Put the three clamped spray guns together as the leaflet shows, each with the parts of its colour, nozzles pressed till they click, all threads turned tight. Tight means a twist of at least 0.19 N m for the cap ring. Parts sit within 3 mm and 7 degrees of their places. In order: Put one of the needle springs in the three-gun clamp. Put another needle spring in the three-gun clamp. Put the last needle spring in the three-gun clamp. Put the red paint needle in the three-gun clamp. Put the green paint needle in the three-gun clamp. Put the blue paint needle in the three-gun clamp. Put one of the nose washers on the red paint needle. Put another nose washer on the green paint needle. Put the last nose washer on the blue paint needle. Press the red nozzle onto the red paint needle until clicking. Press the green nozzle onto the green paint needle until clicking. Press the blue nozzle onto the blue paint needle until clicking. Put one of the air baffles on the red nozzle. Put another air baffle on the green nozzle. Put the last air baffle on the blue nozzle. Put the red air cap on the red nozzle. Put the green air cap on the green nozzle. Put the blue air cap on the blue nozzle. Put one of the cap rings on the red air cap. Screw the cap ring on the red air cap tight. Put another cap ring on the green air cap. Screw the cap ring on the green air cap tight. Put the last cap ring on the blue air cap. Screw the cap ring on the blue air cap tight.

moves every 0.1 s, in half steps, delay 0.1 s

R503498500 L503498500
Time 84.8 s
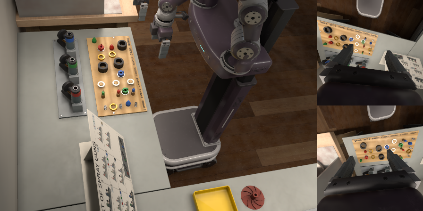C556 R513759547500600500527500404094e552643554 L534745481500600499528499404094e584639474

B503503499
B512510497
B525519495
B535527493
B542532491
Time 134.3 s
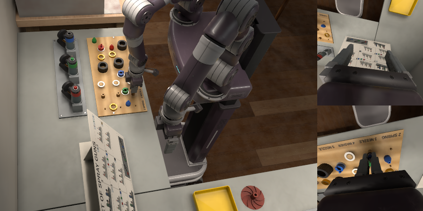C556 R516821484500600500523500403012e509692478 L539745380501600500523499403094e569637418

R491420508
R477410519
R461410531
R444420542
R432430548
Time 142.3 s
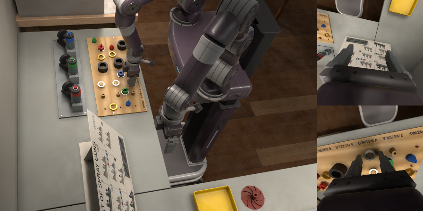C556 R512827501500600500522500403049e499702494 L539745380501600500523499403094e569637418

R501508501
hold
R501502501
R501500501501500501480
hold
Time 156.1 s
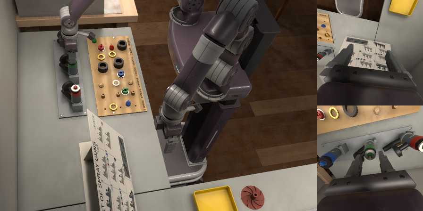C556 R445789499500600500522500402049e492680510 L539745381501600500523499403094e569637419

R569470498
R593498497
R602524497
R603542499
R599558497
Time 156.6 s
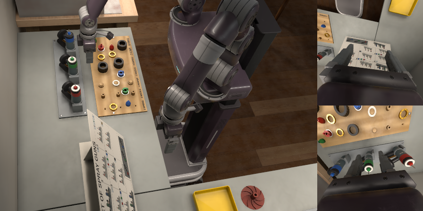C556 R468790498500600500522500402049e500671508 L540745380501600500523499403094e569637419

R592566498
R585572500
R579578499e484554468 Le500502500
R568584499e475568465
R552584500500498500500e480576470
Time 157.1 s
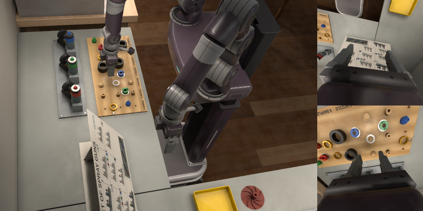C556 R490811497500600500522500402049e497683500 L539744380501600499523499403094e569637419

R534572501e485568478
R517554500
R507532502
R503516503
R501506501
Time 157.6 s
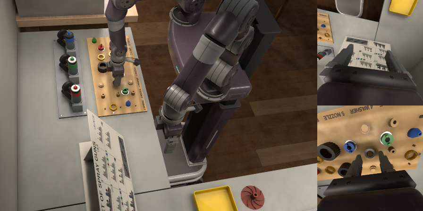C556 R495824497500600500522500403049e494696497 L539745380501600500523499403094e570637419

hold
hold
hold
R500506503
R500512503
R503516503
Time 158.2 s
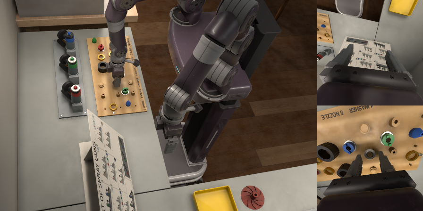C556 R494825497500600500523500403049e494698497 L539745380501600500523499403094e570637419

R503516503
R501514501
R501510501
R501504501
hold
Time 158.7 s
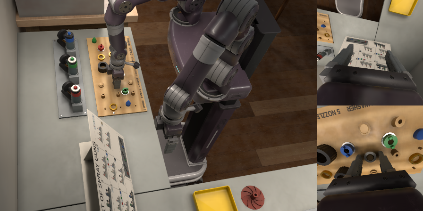C556 R495829497500600500522500403049e493701496 L539745380501600500523499403094e570637419

R501500501500500500481
hold
hold
hold
hold
R501498501499500501495
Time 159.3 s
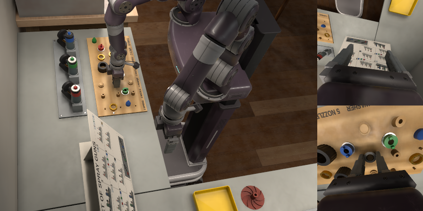C556 R495829497500600500522500403034e493701496 L539745380501600500523499403094e570637419

hold
hold
hold
R501484501
R499466501
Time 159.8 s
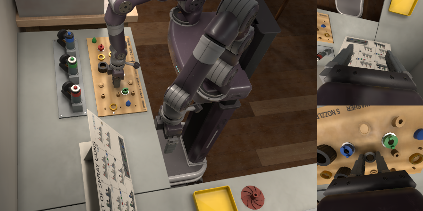C556 R495829497500600500522500403034e494700497 L539745380501600500523499403094e570637419

R491442508
R481424515
R470418526
R457418536
R444422542
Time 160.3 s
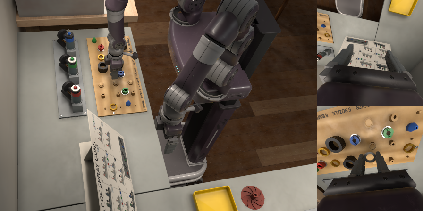C556 R489811501499600499523500403034e495682505 L540745380501600500523499403094e570637419

R438428545
R434434549
R431440552
R428444552
R426448553
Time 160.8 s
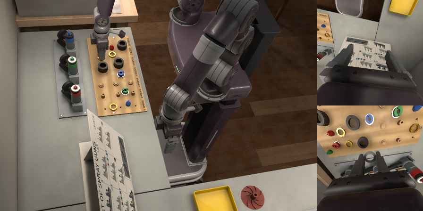C556 R471793513500600499523499403034e497670518 L539745381501600500523499403094e570637419

R423454556
R421460556
R419466557
R421474556
R421484556
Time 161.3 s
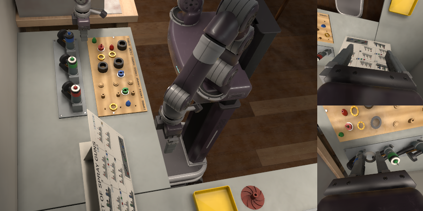C556 R450783528500600500522500403034e493672529 L539745381501600500523499403094e570637419

R426498553
R448522538
R470540520
R488546508
R499544501
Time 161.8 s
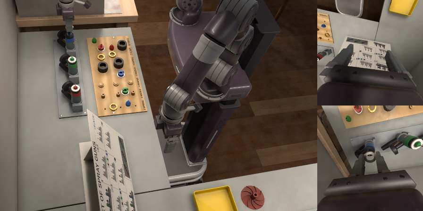C556 R435787538501600500522500403034e487685533 L539744381501600499523499403094e570637419

R501530499
R503516497
hold
R503500500
hold
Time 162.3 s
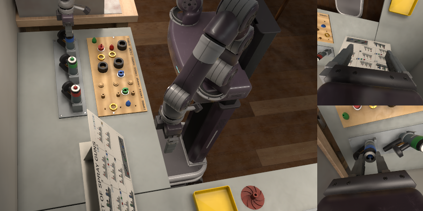C556 R435793538500600500522500403034e486688533 L539745381501600499523499403094e570637419

hold
R503500500
R504502499
R504504499
R503506500
R503506500
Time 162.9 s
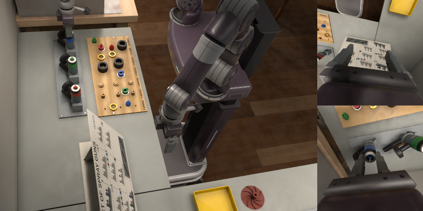C556 R435794538500600500522500403034e486689533 L539745381501600499523499403094e570637419

R503506500
R500504500
R500502500
hold
R503500500
hold
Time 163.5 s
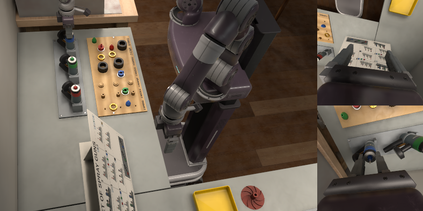C556 R435796537500600500522500403034e485690533 L539745381501600499523499403094e570637419

hold
R503500500500500500515
hold
hold
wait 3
R501480501500492500500
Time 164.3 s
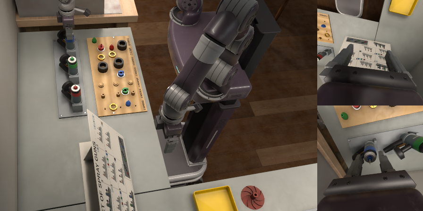C556 R435796537500600500522500403049e485690533 L539745381501600499523499403094e570637419

R504464502500486500500
R518450505500480500500
R539448512500476500489
R564468522500474500500
R588496529500472500500
